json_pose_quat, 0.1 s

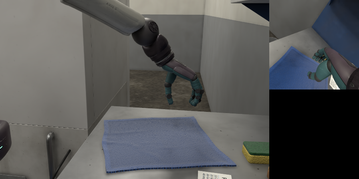R 574 381 112, 1 0 -100, 98 22 1, 50, tips 15 14 124, 21 79 125, 4 79 125, -12 80 122, -28 82 109. Camera 565 -417 375, -16 95 -28, 99 17 0
{"arm": {"position": [0.574, 0.381, 0.112], "rotation": [0.002, 0.626, 0.780, 0.003], "gripper": 0.050, "thumb": [0.015, 0.014, 0.124], "index": [0.021, 0.079, 0.125], "middle": [0.004, 0.079, 0.125], "ring": [-0.012, 0.080, 0.122], "little": [-0.028, 0.082, 0.109]}}

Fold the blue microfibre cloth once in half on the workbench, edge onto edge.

{"arm": {"position": [0.614, 0.371, 0.063], "rotation": [0.005, 0.609, 0.793, 0.006], "little": [-0.027, 0.082, 0.109]}}
